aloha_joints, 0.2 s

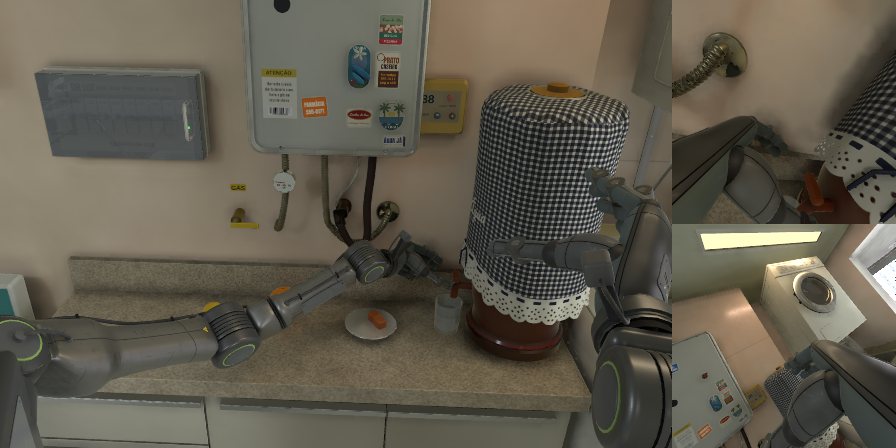R joints 74 29 92 73 -61 62, 711 -59 605, -2 99 -15, 91 8 40, 114, tips 18 -13 147, 25 124 148, 5 125 149, -15 125 145, -33 123 122. L joints 53 34 54 6 -48 92, 975 533 139, 81 -28 -52, -33 -94 -1, 97, tips 26 8 147, 28 -107 149, 8 -107 149, -12 -47 78, -25 -47 71. Torso joints 682. Camera 305 -469 854, 33 83 -44, 93 -36 1
[0.927, 0.596, 0.940, 0.111, -0.829, 1.613, 0.85, 0.026, 0.008, 0.147, 0.028, -0.107, 0.149, 0.008, -0.107, 0.149, -0.012, -0.047, 0.078, -0.025, -0.047, 0.071, 1.294, 0.513, 1.604, 1.272, -1.060, 1.089, 1.00, 0.018, -0.013, 0.147, 0.025, 0.124, 0.148, 0.005, 0.125, 0.149, -0.015, 0.125, 0.145, -0.033, 0.123, 0.122, 0.682]

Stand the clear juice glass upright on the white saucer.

[0.934, 0.588, 0.962, 0.155, -0.933, 1.493, 0.77, 0.018, -0.003, 0.148, 0.028, -0.108, 0.149, 0.007, -0.107, 0.149, -0.012, -0.047, 0.078, -0.025, -0.047, 0.071, 1.294, 0.511, 1.605, 1.271, -1.061, 1.091, 1.00, 0.018, -0.013, 0.147, 0.025, 0.124, 0.148, 0.005, 0.125, 0.149, -0.015, 0.125, 0.145, -0.033, 0.123, 0.122, 0.682]
